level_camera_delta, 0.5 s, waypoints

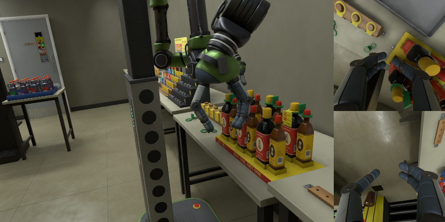R 102 177 461, 3 98 -21, 100 -1 9, 42, tips 0 -30 145, 12 29 147, -12 29 146. L 337 278 1203, -4 99 10, 64 10 -76, 12, tips 0 15 145, 12 -15 147, -12 -14 147. Base. Camera 536, -3 29 96, 99 10 0

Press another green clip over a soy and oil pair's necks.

R500500500500500500501t500501500i500500500m500500500 L573589679496428492501t500500500i500500500m500500500 B500500500
